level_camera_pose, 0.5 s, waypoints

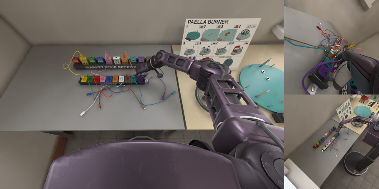R -15 589 427, -14 98 10, -99 -14 -4, 6, tips 14 25 91, 16 50 93, 6 38 53, -8 36 47, -18 35 43. Base. Head 0 63. Camera 1434, 0 89 45, 100 0 0
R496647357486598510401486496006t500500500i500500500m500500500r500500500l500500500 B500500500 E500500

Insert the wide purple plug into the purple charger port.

R496648357486598510401486497000t503521488i504479485 E501500
